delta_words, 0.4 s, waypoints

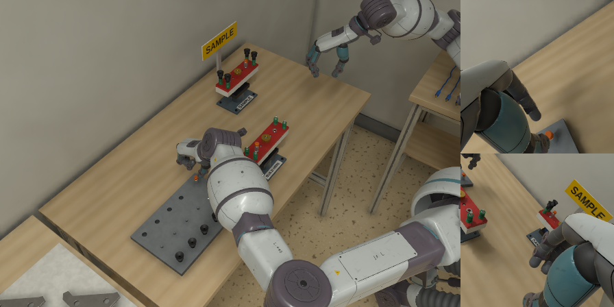R 315 884 1146, 0 100 0, -98 0 19, 40, tips 22 27 153, 34 88 155, 9 89 154. L -113 1039 852, -4 100 3, 80 5 -59, 12, tips 22 -35 153, 23 -81 155, 9 -54 93. Camera 1123, 0 75 66, 100 0 0

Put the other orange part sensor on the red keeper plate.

R right 1 open 1t500500500m500500500 L right 1 down 42 tipleft 1 close 1t500500500i500500500m499500500
